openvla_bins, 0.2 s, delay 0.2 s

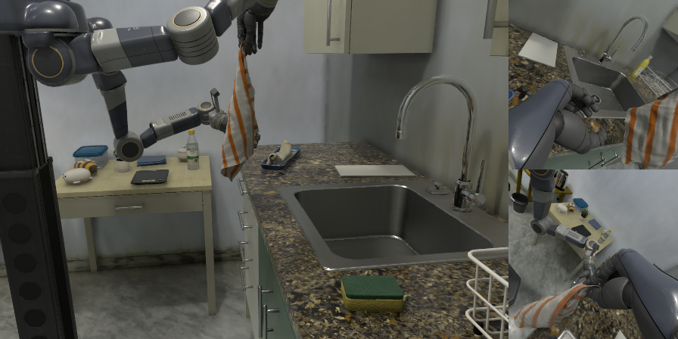R -22 -327 1135, -9 94 33, -48 -34 81, 0, tips 13 47 123, 23 51 126, 2 48 126, -13 47 122, -28 49 109. L -32 -95 1360, 12 62 -78, -99 5 -12, 31, tips 15 -24 125, 21 -70 126, 4 -70 126, -12 -71 122, -28 -73 110. Base. Camera 1334, -1 -96 -27

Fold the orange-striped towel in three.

122 128 140 128 126 149 0 128 128 128 128 128 128 128 128 128 128 128 128 128 128 128 125 127 141 127 128 128 86 128 128 128 128 128 128 128 128 128 128 128 128 128 128 128 128 128 128
